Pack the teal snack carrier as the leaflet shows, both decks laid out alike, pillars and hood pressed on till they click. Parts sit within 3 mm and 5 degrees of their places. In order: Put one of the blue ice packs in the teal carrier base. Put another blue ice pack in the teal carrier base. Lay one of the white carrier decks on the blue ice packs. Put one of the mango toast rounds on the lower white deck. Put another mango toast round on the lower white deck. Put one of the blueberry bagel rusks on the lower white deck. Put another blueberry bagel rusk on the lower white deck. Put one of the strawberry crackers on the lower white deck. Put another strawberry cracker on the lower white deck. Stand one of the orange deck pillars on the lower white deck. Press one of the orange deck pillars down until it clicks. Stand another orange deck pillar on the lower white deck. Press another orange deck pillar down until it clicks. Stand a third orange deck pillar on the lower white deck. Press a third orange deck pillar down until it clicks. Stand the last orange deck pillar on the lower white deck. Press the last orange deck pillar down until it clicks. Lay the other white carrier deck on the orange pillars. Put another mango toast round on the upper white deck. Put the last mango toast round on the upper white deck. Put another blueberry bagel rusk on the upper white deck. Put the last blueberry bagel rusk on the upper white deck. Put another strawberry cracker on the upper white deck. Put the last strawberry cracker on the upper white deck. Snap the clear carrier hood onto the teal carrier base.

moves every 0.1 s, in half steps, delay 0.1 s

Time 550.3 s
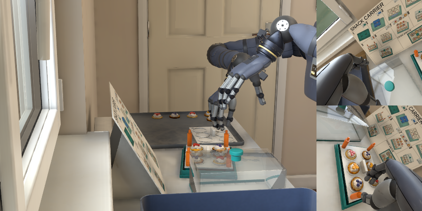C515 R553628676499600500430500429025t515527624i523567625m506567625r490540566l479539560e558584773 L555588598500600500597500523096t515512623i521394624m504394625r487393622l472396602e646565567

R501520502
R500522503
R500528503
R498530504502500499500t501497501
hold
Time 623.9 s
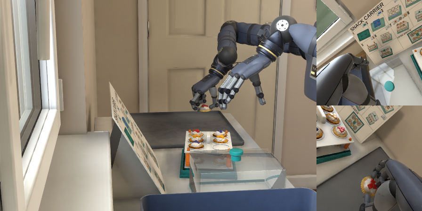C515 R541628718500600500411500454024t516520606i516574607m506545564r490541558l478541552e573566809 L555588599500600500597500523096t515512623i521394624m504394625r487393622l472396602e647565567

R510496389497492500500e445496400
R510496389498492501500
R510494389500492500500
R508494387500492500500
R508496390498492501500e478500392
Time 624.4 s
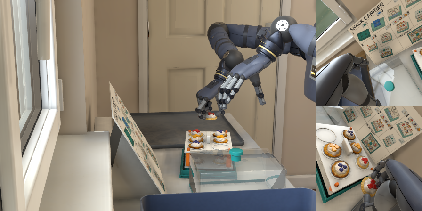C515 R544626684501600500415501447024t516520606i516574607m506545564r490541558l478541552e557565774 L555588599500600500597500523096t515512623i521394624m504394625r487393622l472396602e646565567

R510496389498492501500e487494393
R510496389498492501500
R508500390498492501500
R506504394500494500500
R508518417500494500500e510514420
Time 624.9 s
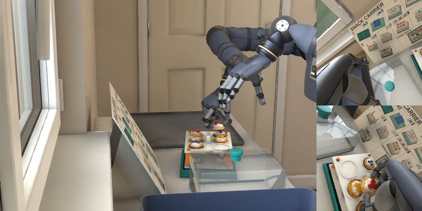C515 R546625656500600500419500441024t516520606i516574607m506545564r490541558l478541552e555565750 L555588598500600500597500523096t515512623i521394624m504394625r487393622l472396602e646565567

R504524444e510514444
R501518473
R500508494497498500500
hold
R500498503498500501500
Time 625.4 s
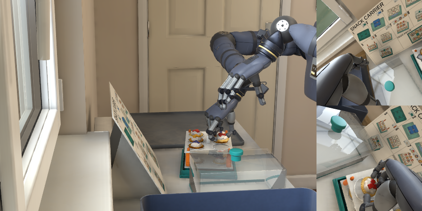C515 R547630642501600500421501439024t516520606i516574607m506545564r490541558l478541552e558568737 L555588598500600500597500523096t515512623i521394624m504394625r487393622l472396602e647564567

R500498500
hold
R500502500
R498512501
R497524500
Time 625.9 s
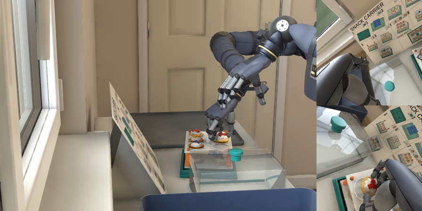C515 R547630642500600500421500439024t516520606i516574607m506545564r490541558l478541552e557569738 L555588599500600500597500523096t515512623i521394624m504394625r487393622l472396602e647564567

R499526498
R502520499t500502499i500497499r500501500
R500512500t500501500i500499500
R500508500t500499500i500501500r500499500
Rt499498501i500502500r500499500
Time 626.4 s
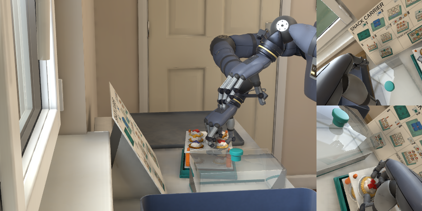C515 R547635642500600500421500439024t517520606i516574607m506545564r490542558l478541552e558572737 L555588598500600500597500523096t515512623i521394624m504394625r487393622l472396602e647564567

Rt499496502i500504500
R500498500t500497501
Rt500498501
Rt500498500
Rt499499500
hold
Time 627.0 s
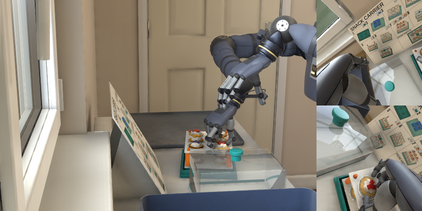C515 R547635642500600500421500439030t516516607i516578608m506545564r490541558l478541552e558572737 L555588599500600500597500523096t515512623i521394624m504394625r487393622l472396602e647564567

Rt500499500
R501502502
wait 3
Lr500502500
Rt501499501 Li501500500m501500500r500520501l501508504
Li502500500r501552487l503537506
Li502500500m502500500r502562457l507561486
Lr502541447l506553460
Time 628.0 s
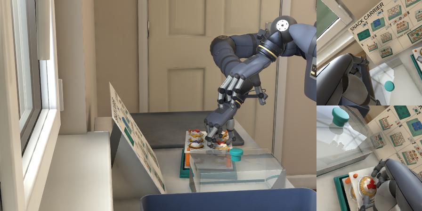C515 R547635642500600500421500439030t516516607i516578608m506545564r490541558l478541552e558572737 L555588599500600500597500523096t515512623i522395624m505394625r488433616l474421609e647564567

Ll504526456
Lr501501488l500503474
Lr500500498l500500492
R501498502 L500502500500502500500t500496501i501507501m500504500r500500497l501499495
R501478502 L497512500500514500500t500488501i501515501m500512500
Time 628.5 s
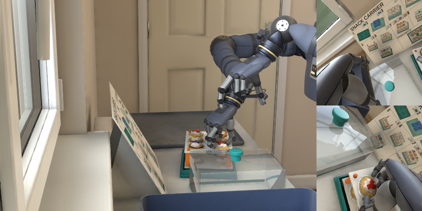C515 R547635642500600500421500439030t516516608i516578608m506545564r490541558l478541552e558572737 L555588599500600500597500523096t515512623i523395624m506394625r490460569l478461563e647564567

R500454503500500500500e498468504 L494524500500528500500i500514501m500512500e507506499
R500432516500498500500t500500499m500499504r500500502l500500502 L494528500500534500500t500487500i500511500m500512500l500500499e513514497
R502424533500494500500m500499507r500498503l500500503 L496530498501534502500t500488500i500511500m500512500e511514498
R504438563500494500500t499500499m500499507r500499506l500499503 L494530500501534502500t500488500m500512500
R505458585500494500500m500500505 L496528501498534501500t500494500i500504500m500505500
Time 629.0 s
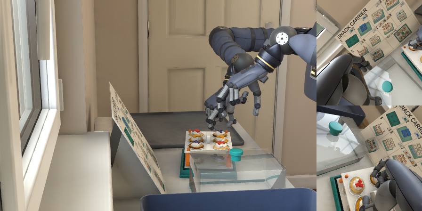C515 R548620647500600500423500436030t516516607i516578608m506544570r490540560l478541555e557564742 L554594598500600500600500496063t515493624i524416626m506413625r490460566l479461560e649567567

R506480598502492499500m500500503l500500502 L496530501498534501500t500496500i500502500m500504500
R505492601502492499500m500500502r500500502l500500502e503490601 L496530501500534500500t500492500i499505500m500504500r500500499l500500499
R507500600502494499500r500500502e509492603 L496530498500534500500t500498500i500501500m500502500r500499500l501500500
R508502601500494500500l501500502e518494603 L497530500500536500500t500492499i500504499m500505499r500499499l500500499
R507502603500492500500l501499502e526500607 L497530500500536500500t500503500i500498500m500499500r500500501l500500501
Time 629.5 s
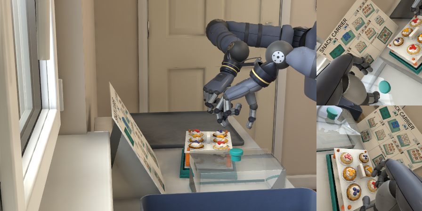C515 R549617674500600500427500432030t516515607i516578608m506543574r490540565l478540557e556560769 L553603598500600500593500463049t515485624i523421626m506420625r490460566l479461559e649570567

R505500601502492499500 L497528500500534500500i500498500m500499500
R505502601502494499500 L498528501500534500500
R507502597502494499500 L500530500501534502500
R507502581502494499500 L500530500500534500500r500500499
R506500559 L500526500500530500500
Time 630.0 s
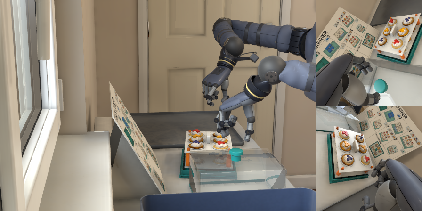C515 R550617701500600500431500427030t516515607i516578608m506543574r490540566l479539559e566562798 L552611598499600500576501435052t515487624i524420625m506420625r490460567l478461560e646574567

R502502530502498499500 L499516498500518500500
hold
hold
hold
L501522502e504498499
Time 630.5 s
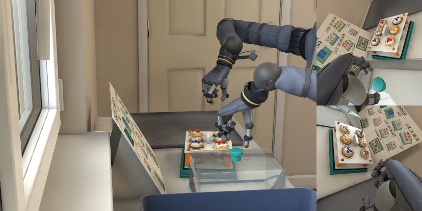C515 R551617707500600500432500426030t516515607i516578608m506543574r490540566l479539559e571563806 L552614598500600500568500427053t515487624i524420625m506420625r490460566l478461560e644575568

L503542500
R500500500 L502542499
L502534499t500495500i500504500m500504500
L500524500i500505500m500505500
L501516502t500495500i500505500m500505500
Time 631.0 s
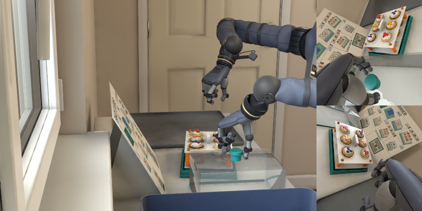C515 R551617707500600500432500426030t516515607i516578608m506543574r490540566l479539559e571562806 L552623598500600500568500427046t515484624i524423625m506423625r490460566l478461560e645577568

Lt500496500i500505500m500505500
L500502500t500496500i500505500m500505500
Lt500496500i500505500m500505500
Lt500496500i500505500m500505500
Lt500496500i500505500m500505500
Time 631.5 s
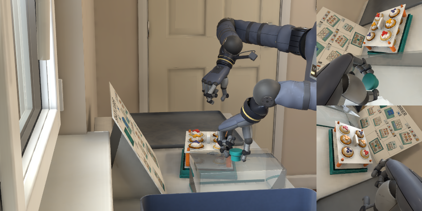C515 R551617707500600500432500426030t516515607i516578608m506543574r490540566l479539559e571562806 L552625598500600500568500427034t515479624i524430625m506430625r490460566l478461560e645577568

Lt500496500i500505500m500505500
Lt499500500i500505500m500505500
Li500505500m500505500
Lt500501500i500501500m500505500
Lt500495499i500501499m500500499l500500499
L500496500t501490498i500503499m500501499r500500499l501500498
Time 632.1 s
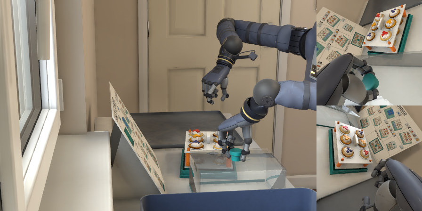C515 R551617707500600500432500426030t516515607i516578608m506543574r490540566l479539559e571562806 L552624598500600500568500427027t515478625i524436626m506437626r490460566l478461560e645577568

L500474500t501486497i499505498m500503498r500500497l501500497
L500448500500496500500i499506498m500505498
L501430504500482500500i499507498m500506498r500500497l501500497
L499424508499470498500r500500497
L497422515500464500500l500500498
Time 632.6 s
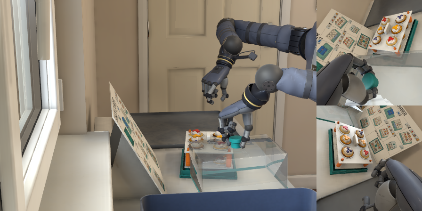C515 R551617707500600500432501426030t516515607i516578608m506543574r490540566l479539559e571562806 L552613599500600500575500433023t515474624i524436625m506436625r490460562l479461556e645575567

L495428525500464500500r500500497l500500498
L493436538500464500500
L489442549500464500500r500499497l500499498e477476504
L486452557500464500500e472474508
L485462566500462500500
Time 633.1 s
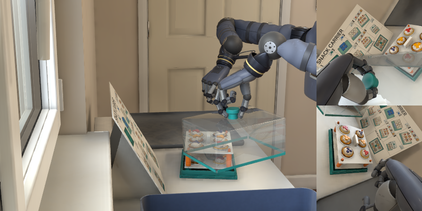C515 R551617707500600500432501426030t516515607i516578608m506543574r490540566l479539559e571562806 L550596608500600500593500462023t515474624i524436625m506437625r490460558l479460553e643569568

L485472568502462499500r500499499l500499498
L485478571502464499500
L485484571500464500500
L485484574500464500500r499499499
L485484574500462500500
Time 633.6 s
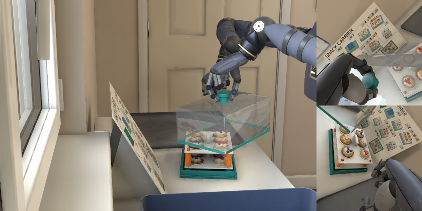C515 R551617707500600500432500426030t516515607i516578608m506543574r490540566l479539559e571562806 L545590627500600500600500497023t515474624i524436625m506437625r490459557l478459551e629564573

L485486574500462500500e429472546
L485488574500464500500e429470553
L483492573500464500500e429472561
L483502573500464500500e430478569
L485514568500464500500
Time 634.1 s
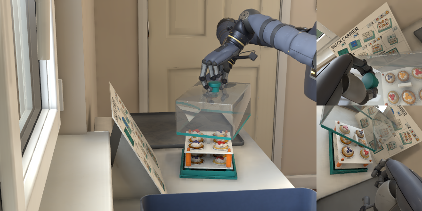C515 R551617707500600500432500426030t516515607i516578608m506543574r490540566l479539559e571562806 L540587649500600500594500534023t515474624i524436625m506437625r490458556l478459551e606556590

L491528550500468500500
L495536528500474500500
L499526511500484500500
hold
hold
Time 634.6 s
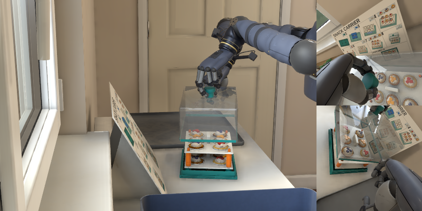C515 R551617707500600500432500426030t516515607i516578608m506543574r490540566l479539559e571562806 L538594656500600500585500552023t515474624i524436625m506437625r490458556l478459551e598557598

hold
Lt502490498m500506497r500499499l500499500
hold
L500512500497498503500
L501536502493494504500
L501560504491492502500
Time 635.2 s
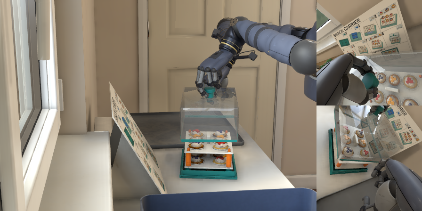C515 R551617707500600500432500426030t516515607i516578608m506543574r490540566l479539559e571562806 L538596656499600498585502553023t516475624i524436625m506437625r490457556l478458551e597558599

L500578503e493534504
L500580500e497532500
L502570499
L503548500
L503526500
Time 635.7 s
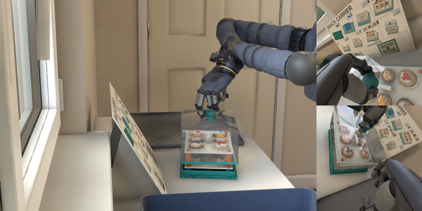C515 R551617707500600500432500426030t516515607i516578608m506543574r490540566l479539559e571562806 L538615657499600495583504556023t516475624i524436625m506437625r490457556l478458551e596566600

L500514500
L500510500
L502510499
R500500500 L502518499
L500520500
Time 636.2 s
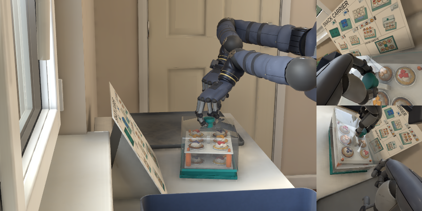C515 R551617707500600500432500426030t516515607i516578608m506543574r490540566l479539559e571562806 L538619657498600496583504556023t516474624i524436625m506437625r490457556l478458551e596568600

hold
hold
L502488499
L502452499
L500412500e501454502
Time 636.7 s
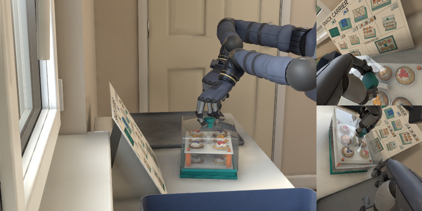C515 R551617707500600500432501426030t516515607i516578608m506543574r490540566l479539559e571563806 L539617657499600496583503556023t516475624i524436625m506437625r490457556l478458551e596567600

L501392502e503440503
L501404502e502448506
L501428502e505454503
L500462500e506468500
Le501486502
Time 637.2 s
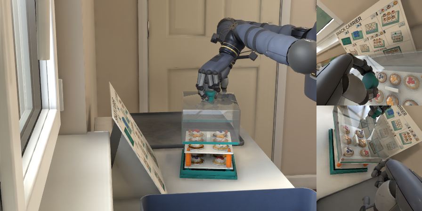C515 R551617707500600500432500426030t516515607i516578608m506543574r490540566l479539559e571562806 L539595657499600495583504556023t516475624i524436625m506437625r490457556l478458551e597556601

L500498500
hold
L501504502
L501528502500502500500t500490498
L501554502498506501500
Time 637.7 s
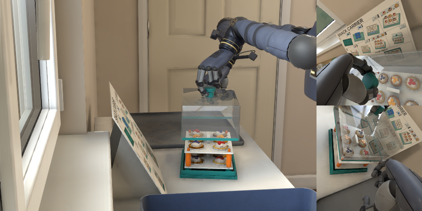C515 R551617707500600500432500426030t516515607i516578608m506543574r490540566l479539559e571562806 L539594657499600495583504556023t516475624i524436625m506437624r490457556l478458551e597554601

L502572499
L502580499e497538497
L500574500e497532500
L500558500
L501536502
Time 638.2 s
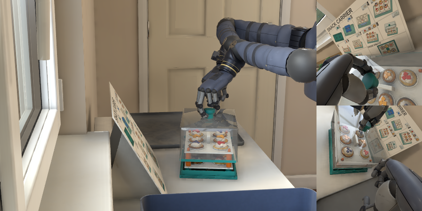C515 R551617707500600500432500426030t516515607i516578608m506543574r490540566l479539559e571562806 L539613657498600495584504553023t516475624i524436625m506437625r490457556l478458551e596563600

L503518500
L502510499
L502510499
L500512500
L500512500
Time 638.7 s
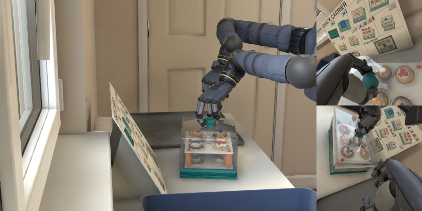C515 R551617707500600500432500426030t516515607i516578608m506543574r490540566l479539559e571562806 L539620657498600495584504553023t516475624i524436625m506437625r490457556l478458551e596567600

L500508500
hold
hold
L500506500
L500516500
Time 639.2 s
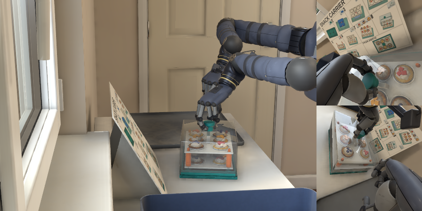C515 R551617707500600500432500426030t516515607i516578608m506543574r490540566l479539559e571562806 L539622657498600495584504553023t515475624i524436625m506437625r490457556l478458551e596568600

L501524502
L500530500
R496502498500500500500 L502532499t501489498m500505499
L502530499
L500530497497500497500
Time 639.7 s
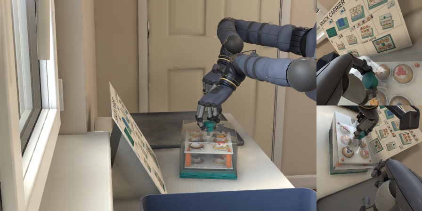C515 R551617707500600500432500426030t516515607i516578608m506543574r490540566l479539559e571562806 L539622657497600496584505554023t515474623i524436625m506436625r490457556l478458551e596569600

hold
L500528497
L500520497
L502508499
L500500500
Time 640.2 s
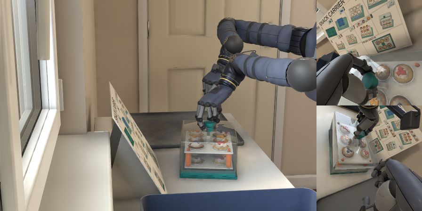C515 R551617707500600500432500426030t516515607i516578608m506543574r490540566l479539559e571563806 L539622657499600495584504554023t515474624i524436625m507437625r490457556l478458551e596569600

L500492500e500488500
L502490499
hold
hold
L500496500t500494499i499503499m500502499
L500498500t500499500i499500500m500499500
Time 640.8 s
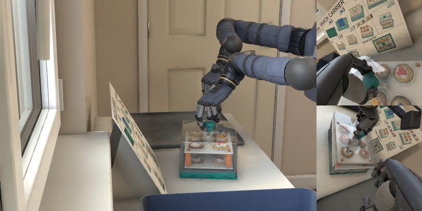C515 R551617707500600500432500426030t516515607i516578608m506543574r490540566l479539559e571562806 L539622657499600495584504553023t516475624i524436625m507437625r490457556l478458551e596568600

Lt500501500i500498500m500498500
Lt500502500i500497500m500497500
Lt500503500i500496500m500496500
Lt500508500i500491500m500490500r500501502l500501501
Lt500514500i500487500m500486500r500503503l501502505
